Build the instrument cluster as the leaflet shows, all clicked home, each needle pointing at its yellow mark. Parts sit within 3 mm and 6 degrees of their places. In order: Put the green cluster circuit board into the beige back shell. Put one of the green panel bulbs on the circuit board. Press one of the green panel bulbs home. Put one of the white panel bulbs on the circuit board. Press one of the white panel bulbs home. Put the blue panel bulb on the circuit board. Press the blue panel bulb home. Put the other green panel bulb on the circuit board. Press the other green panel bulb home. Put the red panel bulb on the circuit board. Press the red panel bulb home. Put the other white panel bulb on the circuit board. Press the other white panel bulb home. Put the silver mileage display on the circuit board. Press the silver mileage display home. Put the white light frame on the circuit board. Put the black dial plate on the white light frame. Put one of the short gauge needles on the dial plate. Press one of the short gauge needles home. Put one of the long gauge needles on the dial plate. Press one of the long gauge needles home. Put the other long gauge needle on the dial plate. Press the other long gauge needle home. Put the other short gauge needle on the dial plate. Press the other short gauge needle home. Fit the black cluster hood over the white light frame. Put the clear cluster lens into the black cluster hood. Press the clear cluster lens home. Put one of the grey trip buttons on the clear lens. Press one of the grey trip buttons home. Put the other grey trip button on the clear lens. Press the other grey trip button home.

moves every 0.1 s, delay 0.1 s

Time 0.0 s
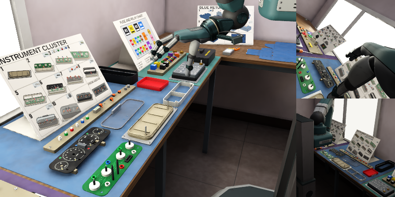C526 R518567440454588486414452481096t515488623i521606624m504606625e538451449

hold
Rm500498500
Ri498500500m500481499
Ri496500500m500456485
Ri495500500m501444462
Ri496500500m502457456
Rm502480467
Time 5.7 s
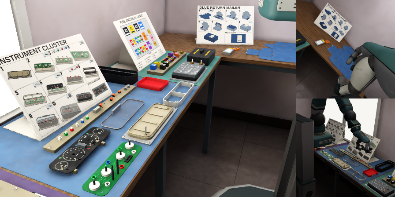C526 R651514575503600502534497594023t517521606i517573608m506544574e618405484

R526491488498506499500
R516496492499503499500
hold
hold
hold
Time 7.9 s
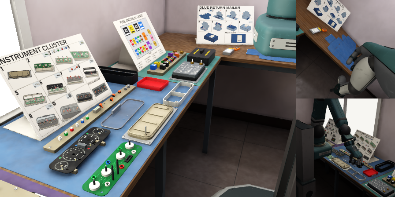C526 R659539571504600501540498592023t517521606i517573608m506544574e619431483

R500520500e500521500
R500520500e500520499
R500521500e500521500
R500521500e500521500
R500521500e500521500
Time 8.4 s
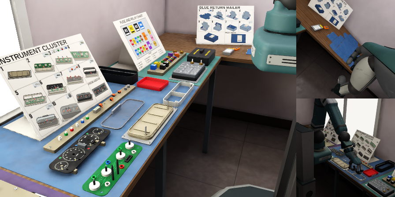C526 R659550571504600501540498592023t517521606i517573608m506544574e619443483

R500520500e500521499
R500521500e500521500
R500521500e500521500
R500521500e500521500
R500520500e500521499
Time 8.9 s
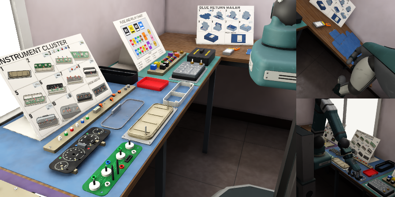C526 R659562571504600501540498592023t517521606i517573608m506544574e619454483

R499521500e500521500
R500521500e500521500
R500522500e500521500
R500522500e500522500
R500522499e500522500
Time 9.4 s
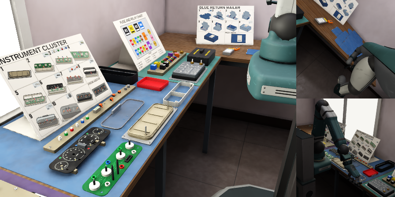C526 R659573571504600501540498592023t517521606i517573608m506544574e619465483

R500521500e500521500
R500520500e500521500
R500521500e500521500
R500521500e500521500
R500521500e500521500
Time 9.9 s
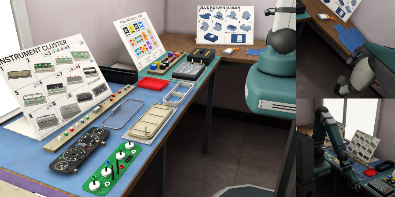C526 R659584571504600501540498592023t517521606i517573608m506544574e619476483

R500520500e500521500
R500520500e500521499
R500520500e500521499
R500519500e499521499
R500516500e499520497
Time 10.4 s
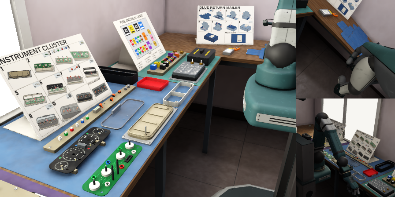C526 R659595571504600501540498592023t517521606i517573608m506544574e619487482

R500512500e498517497
R500509500e499511498
R500505500e500505500
hold
hold
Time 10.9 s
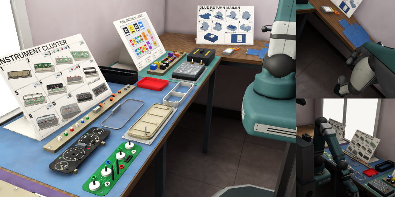C526 R659600571504600501540498592023t517521606i517573608m506544574e619492481

hold
B499500504
B498500511
B497500520
R499500500 B496500529
B494500538
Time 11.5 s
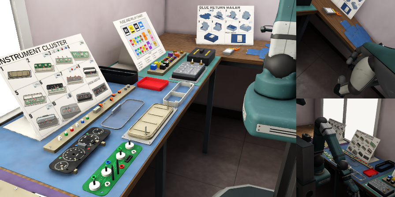C526 R655600572504600501536498593023t517521606i517573608m506544574e619492480

B492500546
B491500553
B491499560
B490499566
R499500500 B488499571
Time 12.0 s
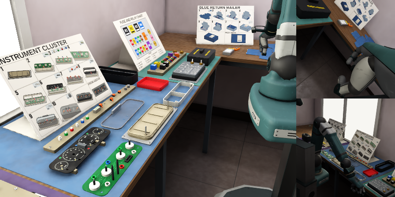C526 R638600574504600502518498598023t517521606i517573608m506544574e620492477

B487499575
B487499579
B487499582
B487499584
B486499585
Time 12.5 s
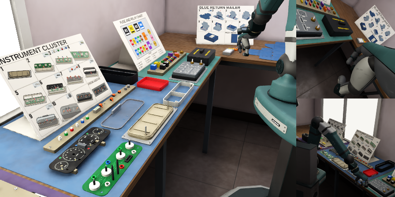C526 R612600571503600502489498599023t517521606i517573608m506544574e622492473

B486499584
B486499583
B487499582
B487499579
B488499575
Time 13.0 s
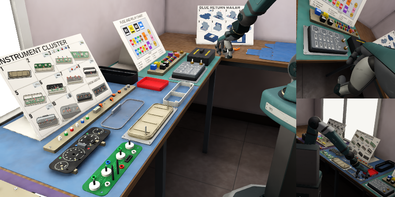C526 R587600561502600503459498591023t517521606i517573608m506544574e626492470

B489499570
B490499564
B490499558
B491499552
B493499545
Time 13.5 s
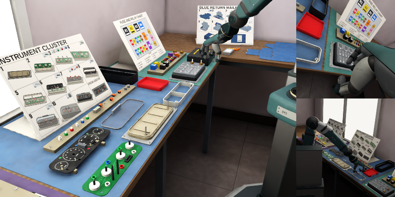C526 R570600547501600504439498579023t517521606i517573608m506544574e630492468

B495499536
R500501500 B496499527
B497499519
R500500501 B498500511
B501500504
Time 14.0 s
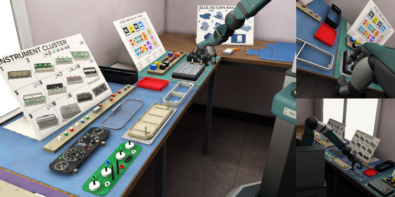C526 R564600540501600504431498572023t517521606i517573608m506544574e631492468

B507500502
B516500505
B524500510
B532500514
B540500517
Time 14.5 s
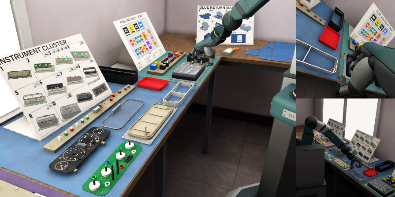C526 R557600533501600504430498571023t517521606i517573608m506544574e625492461

B547501519
B553501521
B558501522
B564501523
B568502526
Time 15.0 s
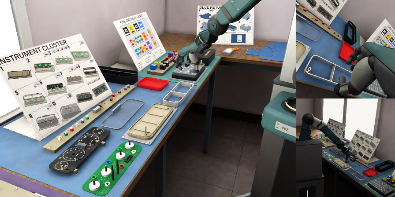C526 R535600507501600504425498566023t517521606i517573608m506544574e606492438

R500500499 B570502527
B572502526
B574502525
B573502526
B572502526
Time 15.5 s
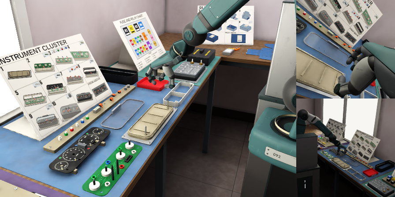C526 R506600467500600504419498558023t517521606i517573608m506544574e584492405

B570502524
B568502523
B564502522
B559501520
B553501517
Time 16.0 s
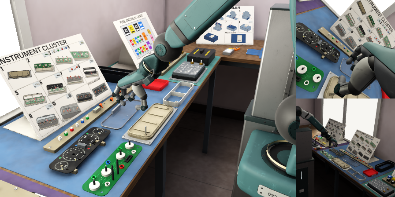C526 R483600427500600504414498551023t517521606i517573608m506544574e566492374

R500500501 B546501516
B540501514
B532501510
B524500508
B516500504
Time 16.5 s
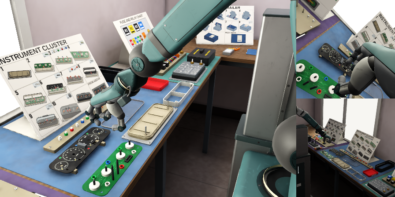C526 R471600403500600504411498546023t517521606i517573608m506544574e557492356

B507500502
hold
hold
hold
hold
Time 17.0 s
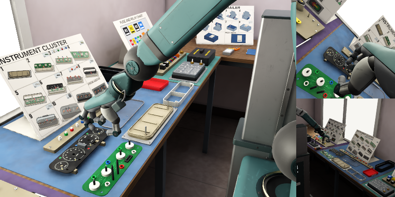C526 R470600400500600504411498546023t517521606i517573608m506544574e557492354

hold
R502505499
R503512497
R502524497
R501533499
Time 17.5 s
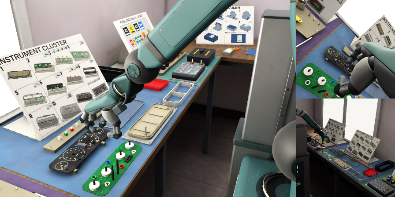C526 R470603399500600504411498546023t517521606i517573608m506544574e554493355

R500535500
R500531500500500500500
R500523499
R500516500
R500508500
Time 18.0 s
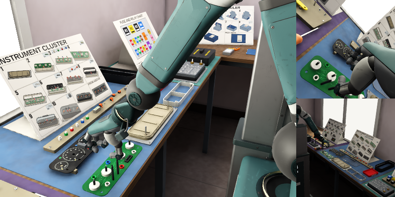C526 R470619399500600504411498546023t517521606i517573608m506544574e543496361

hold
hold
hold
R500507500
R500514500
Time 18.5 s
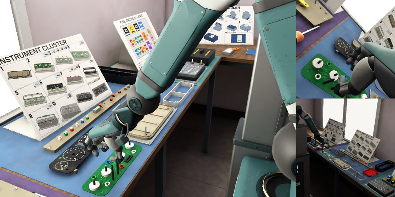C526 R470621399500600504411498546023t517521606i517573608m506544574e542497362

R500519500
R500519500
R501518500
R501516500
R500513500
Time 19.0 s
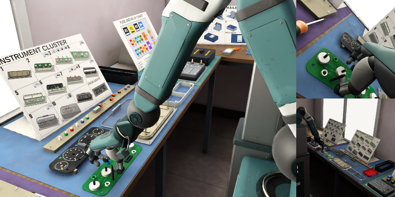C526 R471631399500600504411498546023t517521606i517573608m506544574e535501366

R500510500
R500506500
hold
hold
Rt500505500i500495500
hold
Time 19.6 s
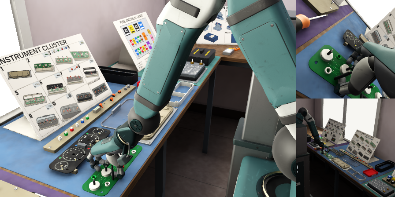C526 R471633399500600504411498546023t517520606i517572608m506544574e532502368

hold
Rt500503500i500495500
Ri500495500
Rt500497500i501495500
Rt500500499i500498499
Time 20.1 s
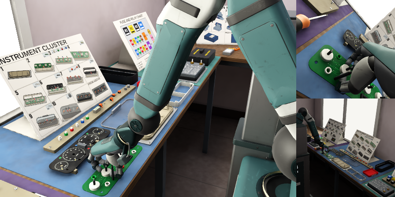C526 R471633399500600504411498546015t517525607i517565608m506544574e532502368

Rt500505498i501495497m500500498
Rt501510497i502492496m500500497
Rt501505499i501495498m500500497
R499497500t500503499i500496498m500500497
R499491500m500500497
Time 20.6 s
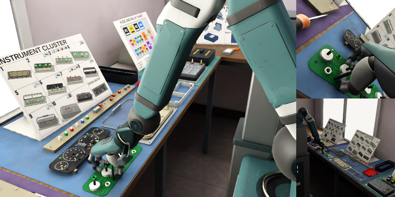C526 R471633399500600504411498546013t517526606i518565607m506544571e533502367

R500482500m500500497
R501473500i501495498m500500497
R501464501t500504498i501494498m500500497
R501455504t500505497i502493497m500500497
R504459511502500499500t500506497i502492497m500500497
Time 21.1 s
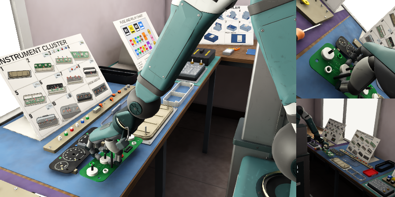C526 R471617399500600504411498546013t518527607i518565607m506544567e545496361

R509473520503500498500t500507497i502490496m500500497
R510489523504500497500t500508496i501489495
R508501518503500498500t500511496i501487495m500501498
R505505510t500511495
hold
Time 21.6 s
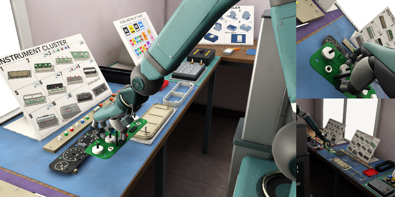C526 R474612408502600509411498546013t518527607i517565608m506545563e550494360

R501501502
hold
R501500501
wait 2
R501500501
hold
R501499501500500500500
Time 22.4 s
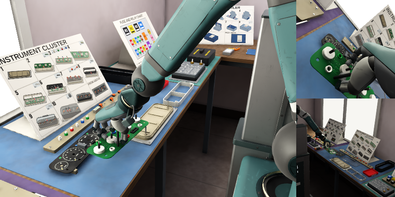C526 R475612408503600509411498546013t518527607i517565608m506545563e550494360

hold
hold
R500500500
B492500500
B479500500
B465500500
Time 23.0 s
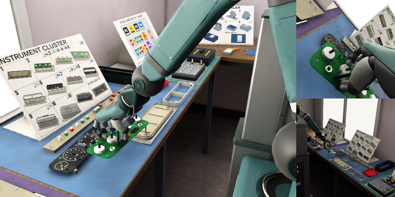C526 R476612410503600509411498546013t518527607i517565608m506545563e551494364

B453500500
B444500500
B439500500
B439500500
B443500500
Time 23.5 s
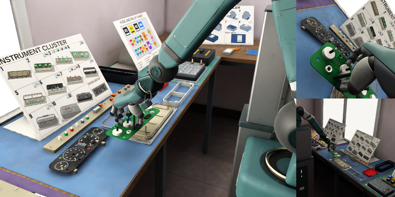C526 R488612435503600509411498546013t518527607i517565608m506545563e564494389

B451500500
B461500500
B475500500
hold
hold
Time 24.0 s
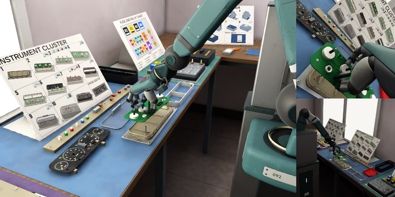C526 R496612453503600509411498546013t518527607i517565608m506545563e571494405

hold
Rt499511495
hold
hold
R501495503501499499500
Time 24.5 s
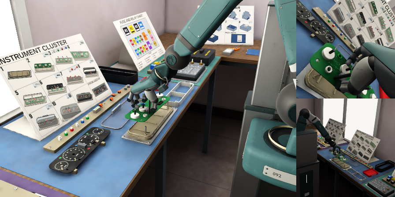C526 R496612453503600509411498546013t517527607i517565608m506545563e571494405

R503491507502499499500
R506493512503498498500
R508499516505497497500
R506504514504498497500
R503507508502499498500
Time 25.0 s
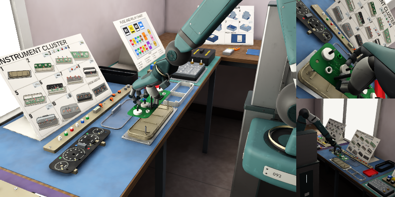C526 R499610458506599514410499543013t517527607i517565608m506545563e572494405

R502505504
hold
hold
hold
R500507501500501500500
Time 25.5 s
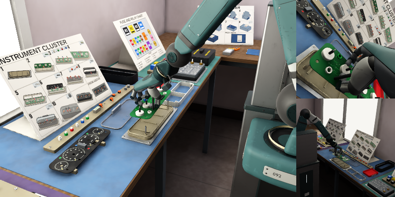C526 R499612459507599515409500542013t517527607i517565608m506545563e571495406

R500514501499502501500
R500516501499502501500
R500513501499502501500
R501508501
hold
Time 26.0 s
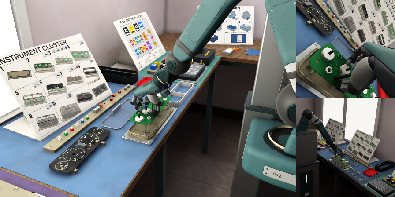C526 R499618460506599513411499545013t517527607i517565608m506545563e566497410

hold
hold
R500504500
R500508500
R500509501
R500507501
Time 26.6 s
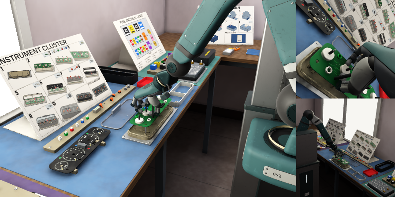C526 R499621460506599513411499545013t517527607i517565608m506545563e565498411

R500504500
hold
hold
hold
hold
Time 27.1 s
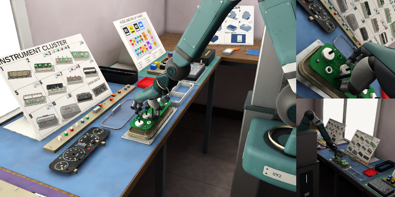C526 R499622460506599513411499545013t517527607i517565608m506545563e564498412

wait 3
R499500500
hold
hold
R499505501
R499511501
R499515501
R499514501
R499512501
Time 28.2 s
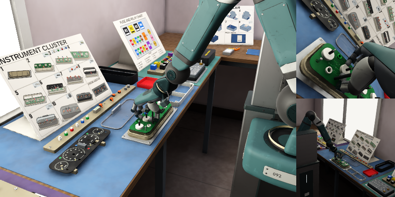C526 R499627460506599513411499545013t517527607i517565609m506545563e560500415

R500510501
R500510501
Rt501512495
hold
hold
R499505501
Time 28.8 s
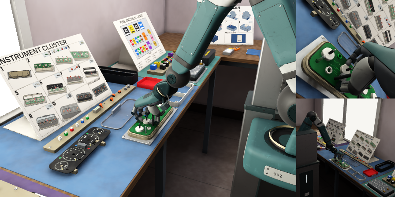C526 R499628460505599513411498545013t517527607i518564607m506545562e559501415

R499501501
R499499501
R499497501
R500496501
hold
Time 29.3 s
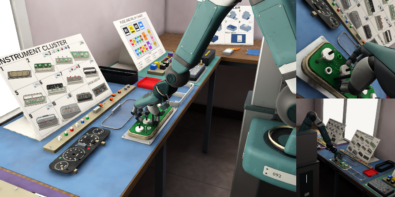C526 R499628460506599513411499545013t517526608i518564608m506545563e560500415

hold
R499497500t501506497i501494497
Rt499500500i500499500
Rt500498500i500502500
Rt500496500i500504500
Rt500493499i499509499m500499503
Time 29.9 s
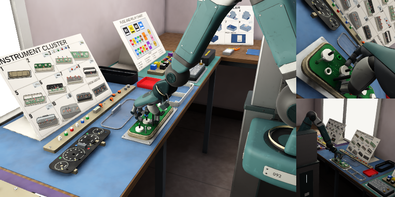C526 R498627460505599514411499545016t516524608i517565609m506545563e560500415

Rt500493499m500499507
Rt500498498i499504499m500498507
Rt500502499m500499507
R501497500m500500506
R501491500m500501505
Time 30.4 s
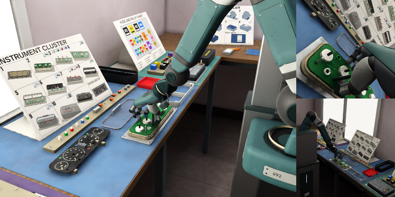C526 R499627460506599513411499545022t516521607i517572608m506543572e561500414

R500487500m500501503
R500486500m500500501
R500490500
hold
hold
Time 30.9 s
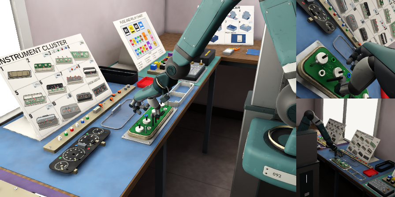C526 R499621460506599513411499545021t516522607i517572608m506544575e564498411

hold
R500489500t501505500i501495500
R499478500
R494471500500499500500i501495500
R486470499500498500500i500495500
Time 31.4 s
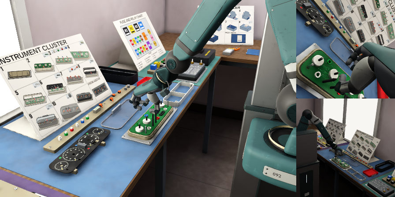C526 R498614460505599514411499545015t517526607i518567608m506543574e569496408

R469476498500496500500t500501500i500496500
R454486496500493500500t500497500i500499500
R445495495500492500500t500501499i501497499m500500499
R443498493500493500500t500504500i500499500m500501500
R443499493499494501500t500504499i500496499m500500499
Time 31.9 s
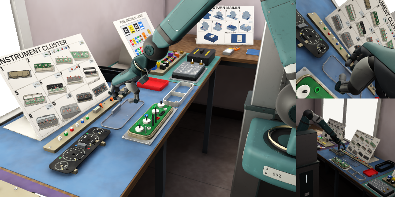C526 R475607458504599514406499534011t517527606i518563607m506543574e560499409

R443500493500494501500t501508497i501493497m500500497
R443502493500494501500t500501499i500499499m500500501
R444504493500495501500t500500501i499503501m500500501
R446511493500495501500
R450520494500496501500
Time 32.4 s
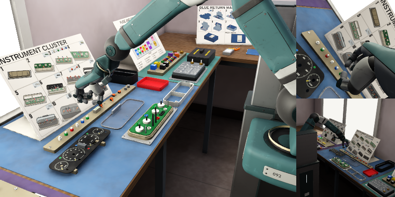C526 R446608456503599513403500525008t517530606i518563607m506543574e542510414

R465530496500497501500
R480536497
R492531498
R498522499
R500511499
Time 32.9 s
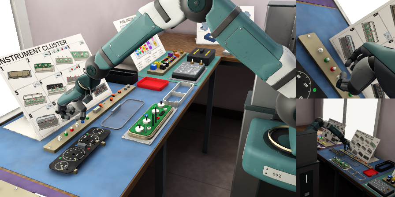C526 R436623454502599513402499522009t517530607i518564608m506543574e531521416

hold
hold
hold
B504500500
B515500500
B526500500
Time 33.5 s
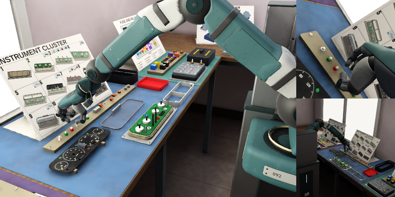C526 R435624454502599513402499522009t517530607i518564608m506543574e529522414

B529500500
B519500500
R501500502
hold
hold
